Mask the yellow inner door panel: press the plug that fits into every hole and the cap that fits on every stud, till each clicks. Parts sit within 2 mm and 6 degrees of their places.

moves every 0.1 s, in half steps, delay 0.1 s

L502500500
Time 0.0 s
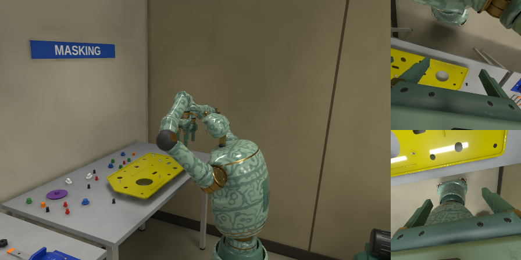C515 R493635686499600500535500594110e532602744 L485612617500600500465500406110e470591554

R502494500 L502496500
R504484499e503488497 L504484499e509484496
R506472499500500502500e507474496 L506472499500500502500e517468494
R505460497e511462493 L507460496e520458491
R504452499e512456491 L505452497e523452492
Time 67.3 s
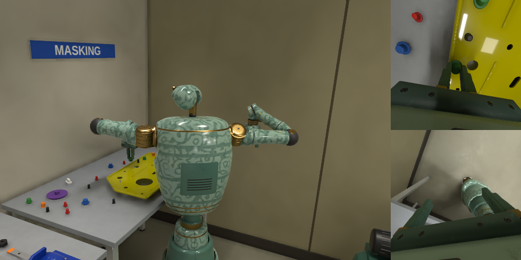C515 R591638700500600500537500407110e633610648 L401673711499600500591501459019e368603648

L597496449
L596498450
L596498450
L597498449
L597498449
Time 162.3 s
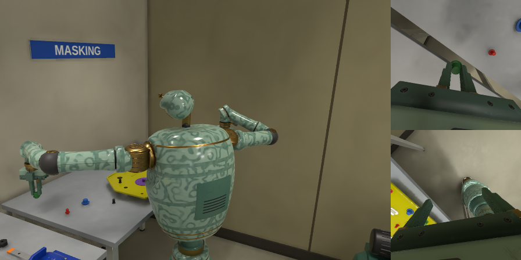C515 R545638677500600500572500430110e605610647 L316666568500600500600500500019e366605515

hold
hold
E492500
E468500
E437500
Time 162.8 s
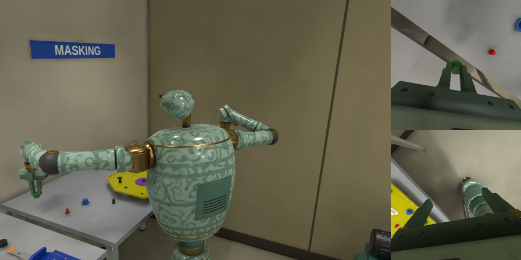C515 R545638677500600500572500430110e605610647 L316666568500600500600500500019e366605515

E411500
E404500
E417500
E446500
hold
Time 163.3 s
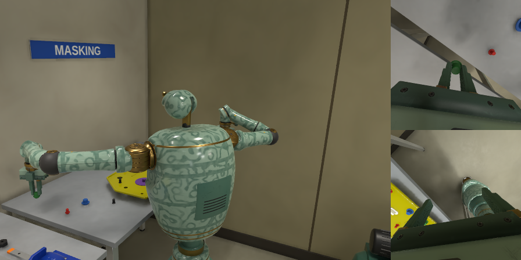C515 R545638677500600500572500430110e605610647 L316666568500600500600500500019e366605515

hold
hold
hold
hold
hold
L519500513
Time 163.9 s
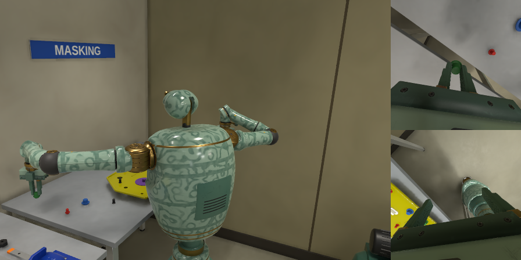C515 R545638677500600500572500430110e605610647 L316666568500600500600500500019e366605515

L543502528
L566502543
L583504556
L591504560
L591506560
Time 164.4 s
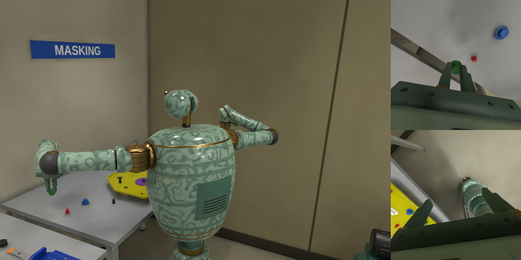C515 R545638677500600500572500430110e605610647 L335668581499600500600501500019e366605515

L591506560
L591506560
L591504560
L589504561
L591506563
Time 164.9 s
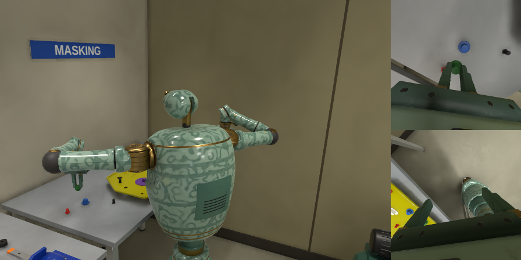C515 R545638677500600500572500430110e605610647 L360669598499600500600501500019e364607526

L591506560e496500562
L591504560
L589504561
L589506561
L588506559
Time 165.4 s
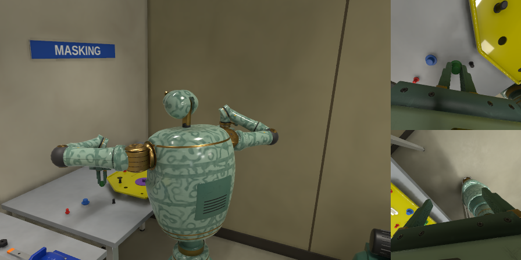C515 R545638677500600500572500430110e605610647 L385671615499600499600501500019e364609546

L588504559
L587504558
L571504547
L552502534502500499500
L527500517
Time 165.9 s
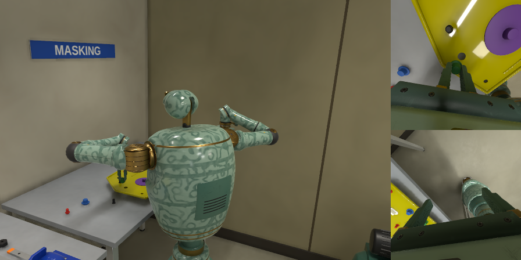C515 R545638677500600500572500430110e605610647 L405672629499600499600501500019e370611566

hold
hold
hold
L498528501
L498552504
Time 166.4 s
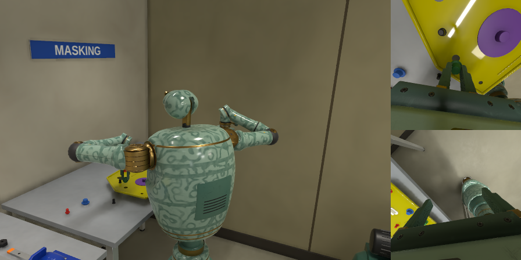C515 R545638677500600500572500430110e605610647 L406675630500600500600500500019e371613567

L500544503
L500526500
L502518499
L500514500
L499512498
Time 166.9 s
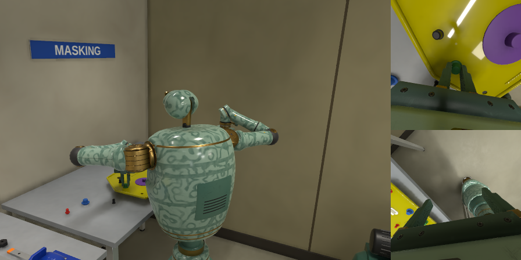C515 R545637677500600500572500430110e605610647 L406683631500600500600500500019e372617567

L497512500
hold
hold
hold
L497506500500500500524
L497500500
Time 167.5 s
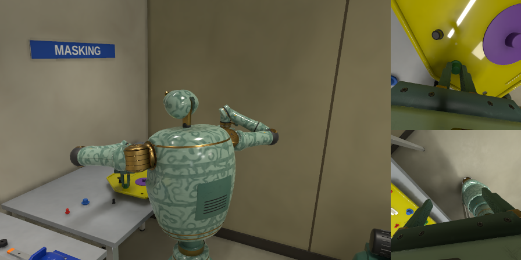C515 R546638677500600500572500430110e605610647 L406683631500600500600500500020e372617567

L500496500
L502492499
L500480497
L494466495
L469462481
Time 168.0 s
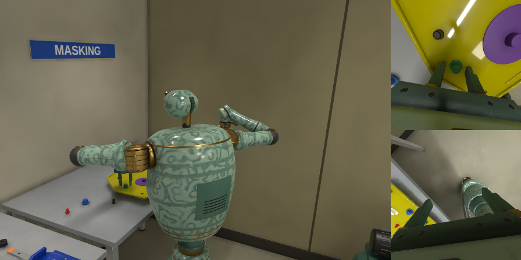C515 R545638677500600500572500430110e605610647 L406680630500600500600500500043e371615566

L441468464
L426480453
L421490449
L421496449
L421500449
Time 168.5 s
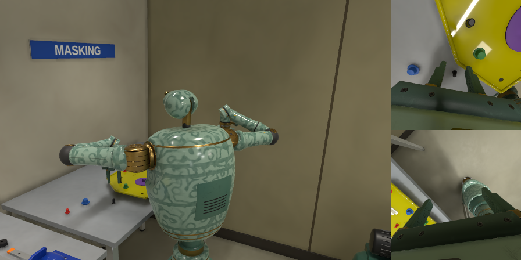C515 R545638677500600500572500430110e605610647 L388674619500600500600500500043e365610548

L421504449
L421506449
L422514451
L427522454
L445524466
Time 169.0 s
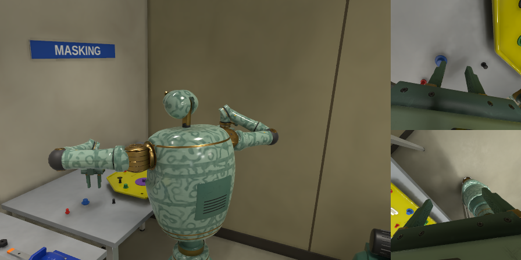C515 R545638677500600500572500430110e605610647 L366677606501600500600499500043e364610532

L466520478
L483512487
L495504496
hold
hold
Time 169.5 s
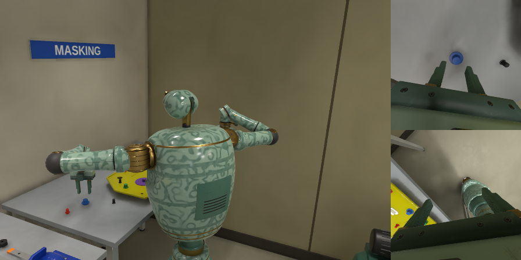C515 R545638677500600500572500430110e605610647 L360680601500600500600500500043e364611530

hold
hold
hold
L503498500
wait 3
L500514500
L500530500
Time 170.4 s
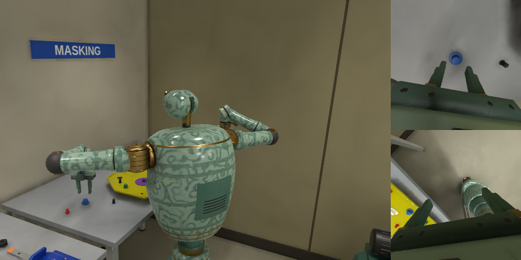C515 R545638677500600500572500430110e605610647 L360680602500600500600500500043e364611530

L500536500
L502534499
L502528499
L500522500
L500516500
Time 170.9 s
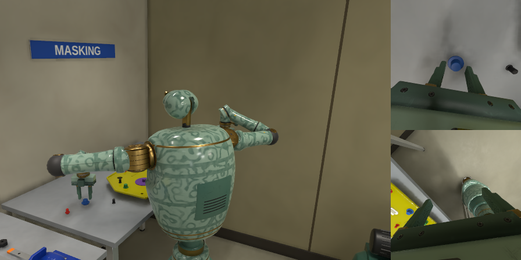C515 R545638677500600500572500430110e605610647 L360689602500600500600500500043e364615532

L502510499
L502504499
hold
hold
L499500498500500500460
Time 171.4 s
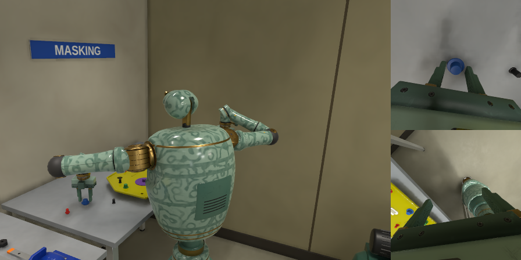C515 R545638677500600500572500430110e605610647 L360692602500600500600500500043e364616532

L499500498500500500460
L500498500500500500465
hold
L500488500
L502470499
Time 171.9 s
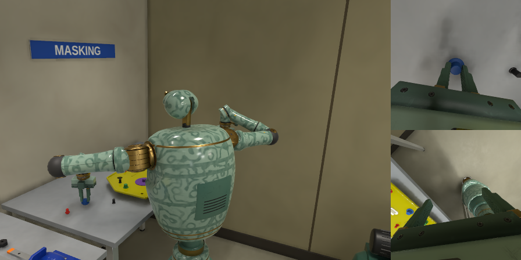C515 R545638677500600500572500430110e605610647 L360691602500600500600500500023e364615532

L507448510
L516434528
L526438553
L536458573
L543476585
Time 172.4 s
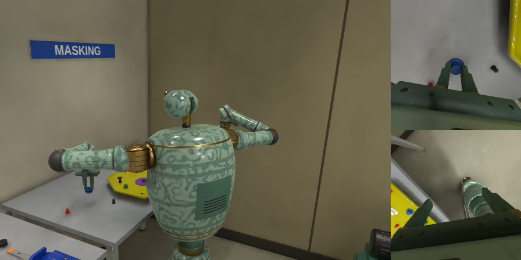C515 R545638677500600500572500430110e605610647 L365676612500600500600500500023e364610540

L545488588
L547492587
L547494587
L545496588
L545496589
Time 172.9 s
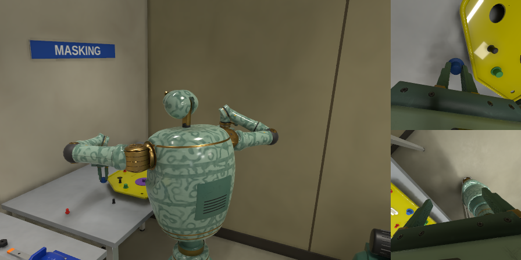C515 R545638677500600500572500430110e605610647 L378674637500600499600500500023e370611565

L547494587
L547494587
L540496578
L529496560
L516498535502500499500
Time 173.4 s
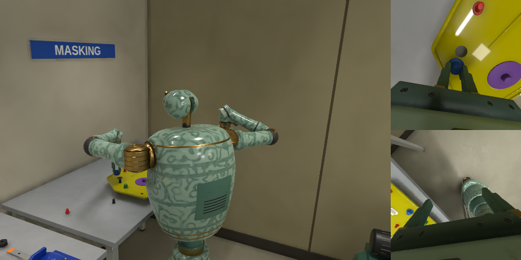C515 R545638677500600500572500430110e605610647 L389672659500600499600500500023e384611587

L507498512
hold
hold
hold
L500500500
L500504500
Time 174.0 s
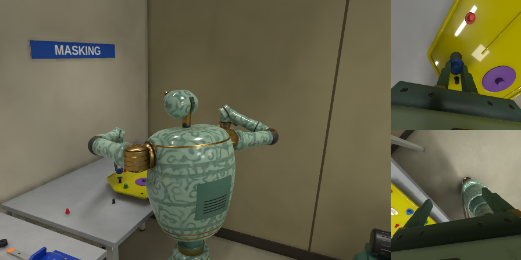C515 R545638677500600500572500430110e605610647 L390672661500600500600500500023e385611588

L500528503
L500550507
L502544506
L501528502
L499516498
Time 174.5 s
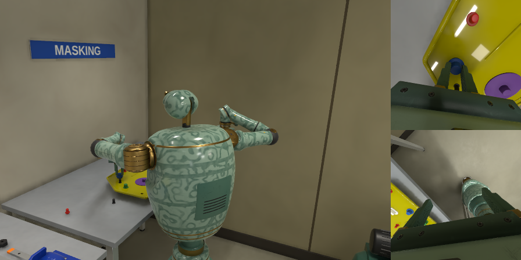C515 R545638677500600500572500430110e605610647 L390681662500600500600500500023e388616590

L499512498
L500516497
L500518497
L500520497
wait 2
L500510497499500498513
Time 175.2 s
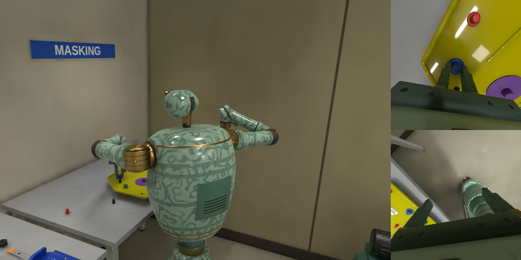C515 R546638677500600500572500430110e605610647 L390682662500600501600500500023e388616590

L500500497
L500494500
L500488497
L499476496
L493460488
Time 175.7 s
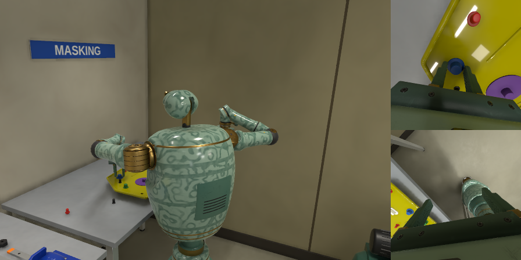C515 R545638677500600500572500430110e605610647 L390681662500600500600500500036e387615589

L478458459
L461466427
L454476410500500500500
L453488405
L454494407
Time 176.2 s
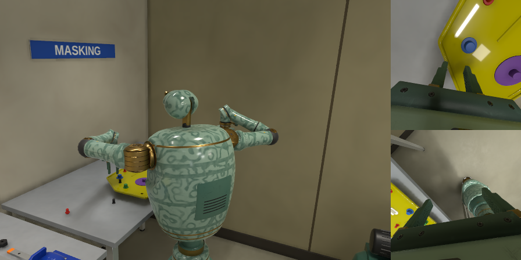C515 R545637677500600500572500430110e605610647 L382672645500600501600500500036e372610570

L453496405498500501500
L451498407
L451500407
L453500405
L453500405
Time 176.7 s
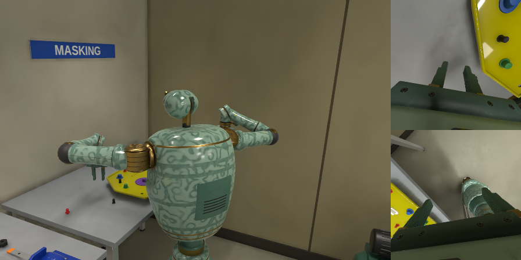C515 R545638677500600500572500430110e605610647 L369672620500600500600500500036e364608545

L453500405
L453500405
L451504407
L453508408
L455518412
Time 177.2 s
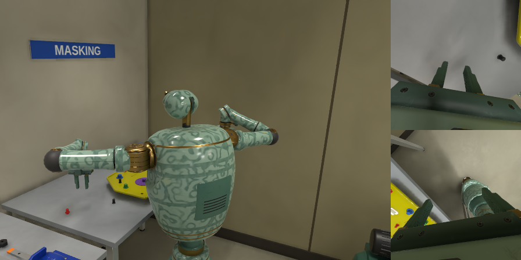C515 R545638677500600500572500430110e605610647 L355673594500600500600500500036e365607520

L459528416
L467532435
L478528457
L489516478
hold
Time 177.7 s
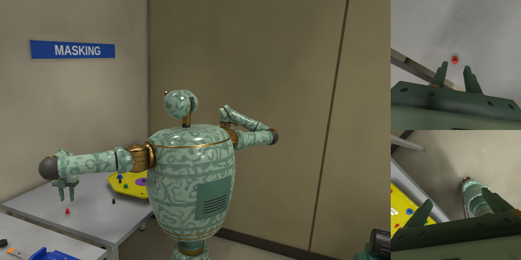C515 R545637677500600500572500430110e605610647 L347680577501600500600499500036e368608509

hold
hold
L502516499
L503530500
L503536500
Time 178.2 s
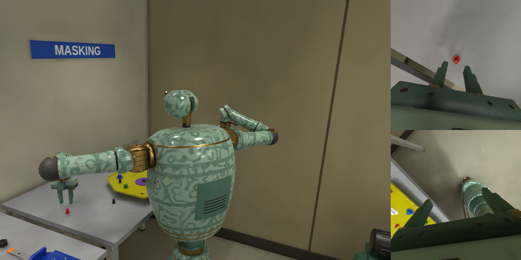C515 R545638677500600500572500430110e605610647 L347684576500600500600500500036e368609509

L503534500
L502528499
L502522499
L500516500
L500510500
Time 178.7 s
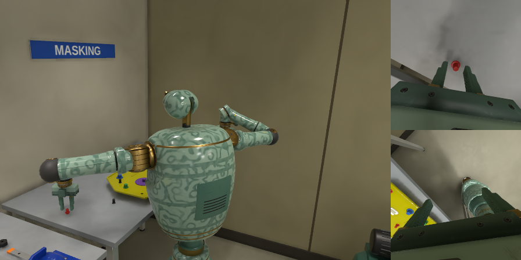C515 R545638677500600500572500430110e605610647 L347691576500600500600500500036e367611511

hold
L502502499
L502500499501500502464
hold
hold
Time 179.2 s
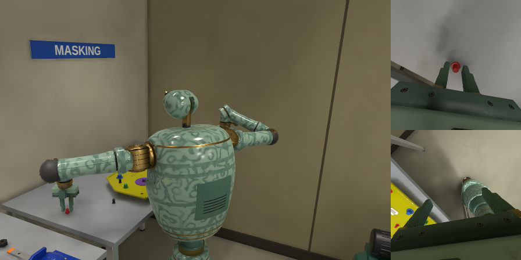C515 R545638677500600500572500430110e605610647 L347692576500600500600500500012e367611511

hold
L500496500
L500476500
L503454500
L520436507
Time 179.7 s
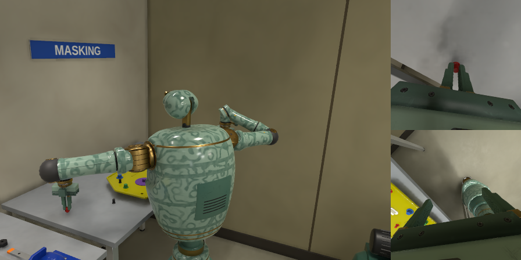C515 R545638677500600500572500430110e605610647 L347687576500600500600500500011e368610509

L541428519
L566442529
L586464536
L594482540
L595490542e488496544
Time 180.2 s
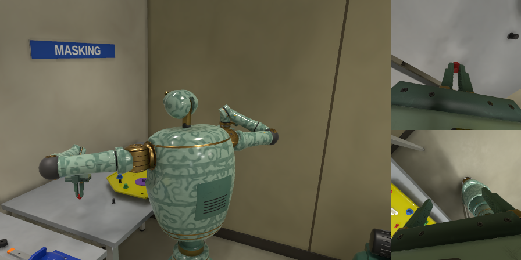C515 R545638677500600500572500430110e605610647 L366674585499600500600501500012e367608512

L598494542
L598496542
L598498542
L595498542500500497500
L595498542
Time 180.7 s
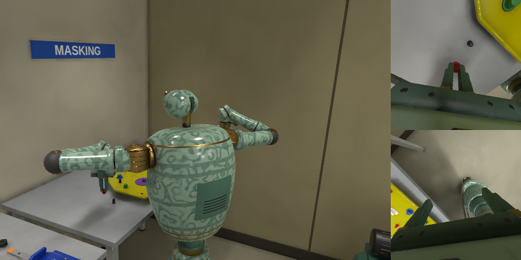C515 R545638677500600500572500430110e605610647 L392673597499600500600501500012e364609530

L597498541
L597498541
L595498542
L595498542
L591498540
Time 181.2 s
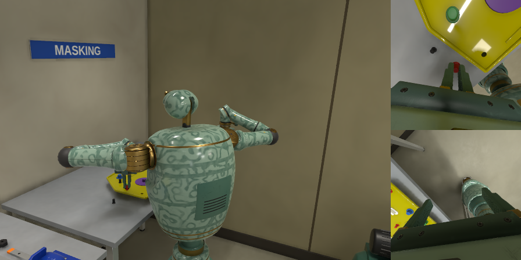C515 R545638677500600500572500430110e605610647 L419672608499600500600501500012e367613558

L575498532
L554498523
L525498511
L507500502
hold
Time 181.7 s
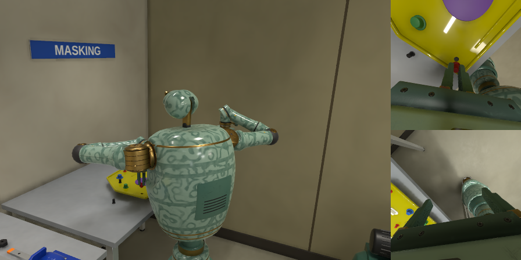C515 R545638677500600500572500430110e605610647 L431672614500600500600500500012e373615570

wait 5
L499500498
hold
hold
hold
L503524500
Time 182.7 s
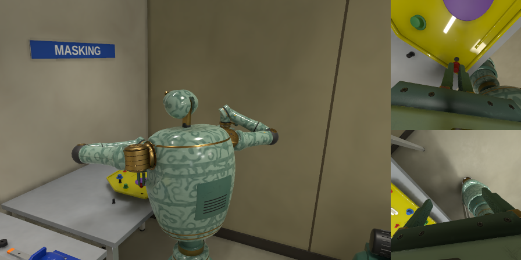C515 R545638677500600500572500430110e605610647 L431672614500600500600500500011e373615570

L503548500
L503544500
L502526499
L502516499
L500514500
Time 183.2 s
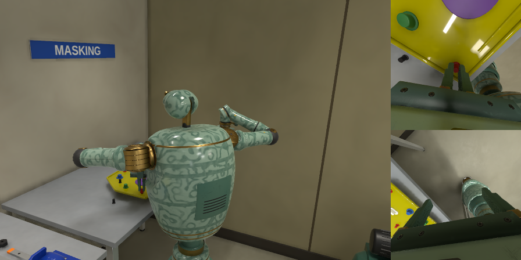C515 R545638677500600500572500430110e605610647 L432681614500600500600500500011e374621570

L500510500
L500508500
L500510500
hold
hold
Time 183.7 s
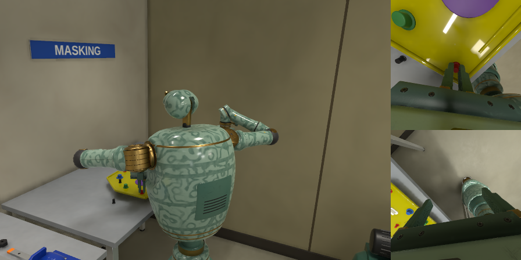C515 R545638677500600500572500430110e605610647 L432683614499600500600501500012e374621570

L497504500499500498523
L497500500
L500498500
L502494499
L500478497
L492462499
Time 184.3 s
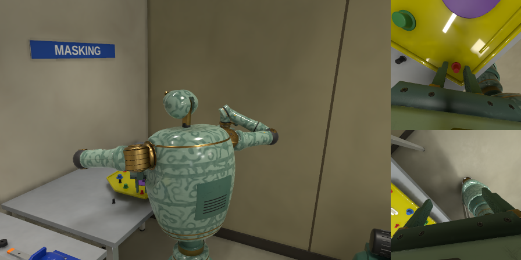C515 R545638677500600500572500430110e605610647 L432682614500600500600500500034e374620570

L457462492
L423474482
L406486477
L402496478501500502500
L402508478
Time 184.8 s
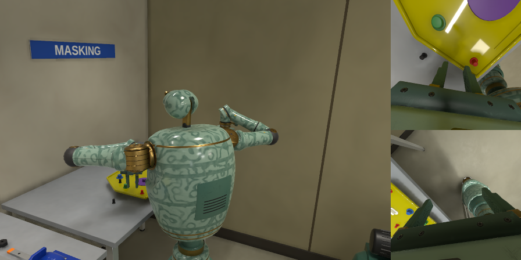C515 R545637677500600500572500430110e605610647 L414675610501600500600499500034e366613553

L407518479
L431524484
L455524489
L478514494
hold
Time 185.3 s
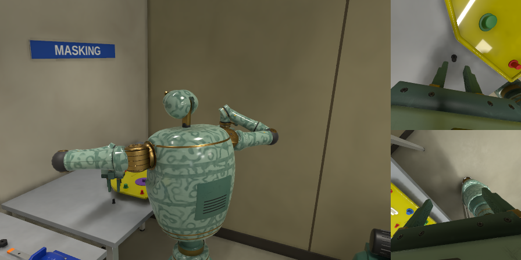C515 R545638677500600500572500430110e605610647 L395680606500600500600500500034e364614540

hold
hold
L500500500
L501510502
L503526500
L504538499
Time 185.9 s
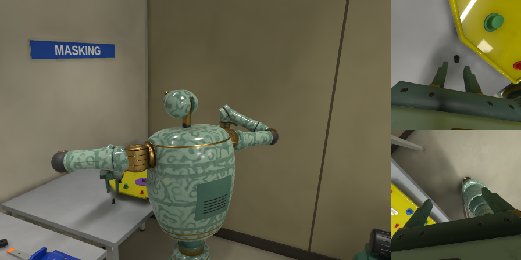C515 R545638677500600500572500430110e605610647 L395682606500600500600500500034e364615541

L502540499
L500536500
L500528500
L502520499
L502512499
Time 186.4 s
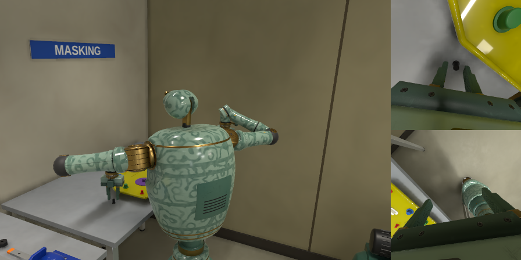C515 R545638677500600500572500430110e605610647 L395692606500600500600500500034e365619542

L500508500
hold
hold
L502498499500500500466
hold
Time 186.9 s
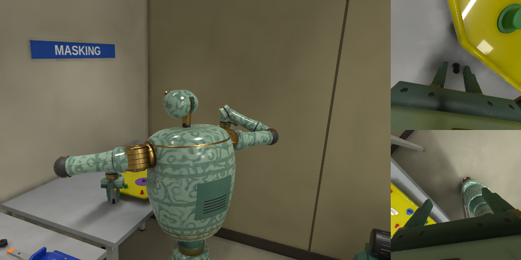C515 R545638677500600500572500430110e605610647 L395693606500600500600500500034e365620542

hold
L499500498
L499496498
L502478499
L503454500
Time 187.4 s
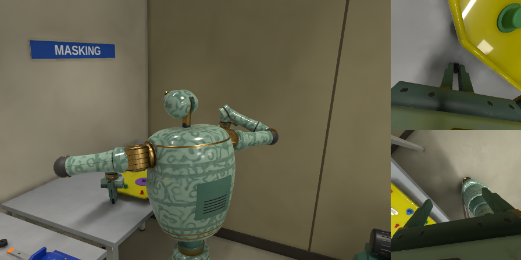C515 R545638677500600500572500430110e605610647 L396691606500600500600500500012e365619541

L511428512
L522416526
L540428545
L559450563
L566470573
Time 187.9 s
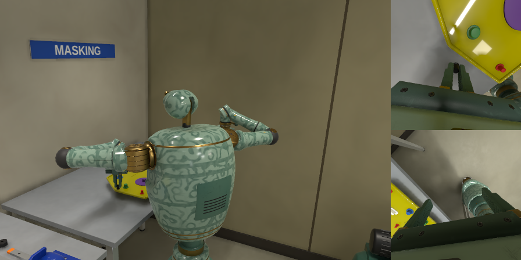C515 R545637677500600500572500430110e605610647 L404673615500600500600500500012e366612554

L571482577
L571492577
L571496577502500499500
L572498578
L572500578
